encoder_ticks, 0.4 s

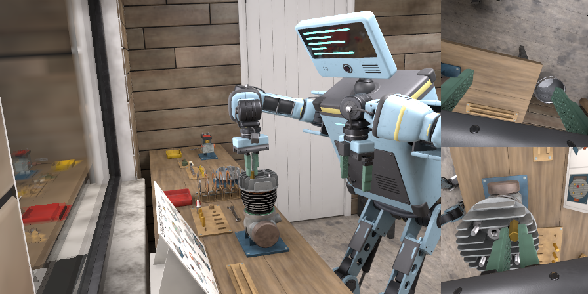R joints 134 29 -100 95 105 -87 166, 517 -121 278, 0 0 -100, 98 -20 0, 12. L joints 125 51 -79 126 105 -100 57, 389 205 302, 0 -1 -100, 34 94 -1, 110. Torso joints 403. Base. Camera 1253 959 672, -49 -84 -23, -86 51 -6
3578,2375,913,3125,3245,1053,3932,12,3473,2629,1153,3480,3244,905,2697,110,403,0,0,2048

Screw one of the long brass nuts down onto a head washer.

3577,2375,913,3125,3245,1053,3932,24,3473,2629,1153,3480,3244,905,2697,110,403,0,0,2048
